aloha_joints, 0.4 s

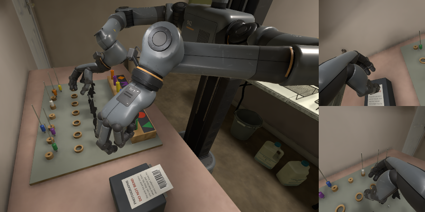R joints 73 43 -71 96 -148 84 -43, 642 -42 931, 48 30 -82, 57 -82 3, 35, tips 17 21 123, 26 73 125, 6 73 125, -13 40 67. L joints 46 95 -47 124 59 -70 75, 568 352 1023, 0 0 -100, -92 -40 0, 35, tips 17 -21 124, 26 -73 125, 6 -72 125, -13 -40 66. Torso joints 631. Base. Camera 621 606 1315, -40 -69 -60, -90 43 10
[0.806, 1.656, -0.826, 2.170, 1.032, -1.223, 1.313, 0.36, 0.017, -0.021, 0.124, 0.026, -0.073, 0.125, 0.006, -0.072, 0.125, -0.013, -0.040, 0.066, 1.270, 0.753, -1.240, 1.678, -2.585, 1.474, -0.747, 0.36, 0.017, 0.021, 0.123, 0.026, 0.073, 0.125, 0.006, 0.073, 0.125, -0.013, 0.040, 0.067, 0.631, 0.000, 0.000, 0.000]

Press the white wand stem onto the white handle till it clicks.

[0.812, 1.661, -0.821, 2.170, 1.044, -1.227, 1.308, 0.37, 0.017, -0.020, 0.124, 0.026, -0.073, 0.125, 0.006, -0.072, 0.125, -0.013, -0.040, 0.066, 1.306, 0.655, -1.338, 1.367, -2.639, 1.367, -0.527, 0.37, 0.017, 0.021, 0.124, 0.026, 0.073, 0.125, 0.006, 0.072, 0.125, -0.013, 0.041, 0.066, 0.627, 0.000, 0.000, 0.000]
